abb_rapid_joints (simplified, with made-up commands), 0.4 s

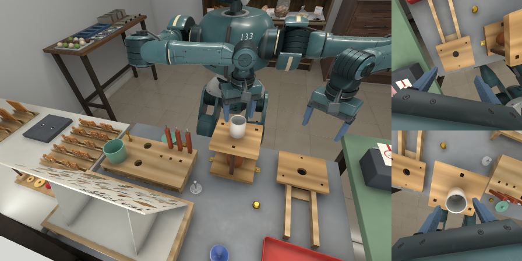R joints 104 1 -89 99 -76 89 69, 329 83 981, 0 -1 -100, 48 -88 1, 72. L joints 124 84 -112 130 -79 97 16, 319 334 972, 1 0 -100, -51 -86 0, 87. Torso joints 340. Base. Camera 851 144 1418, -66 -28 -69, -32 94 -7
T_ROB_R: MoveAbsJ [104.2,1.1,-89.3,99.1,-75.9,89.2,69.1], v10, fine, tool0;
T_ROB_R: g_MoveTo 72.5;
T_ROB_L: MoveAbsJ [124.4,83.7,-111.8,129.8,-79.4,96.9,15.5], v10, fine, tool0;
T_ROB_L: g_MoveTo 86.8;
Set_torso [340.0];
Set_base [0.0,0.0,0.0];

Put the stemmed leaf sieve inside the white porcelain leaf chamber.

T_ROB_R: MoveAbsJ [104.1,7.0,-90.4,96.8,-76.0,90.2,68.9], v150, fine, tool0;
T_ROB_R: g_MoveTo 31.4;
Set_base [-0.1,0.0,0.0];
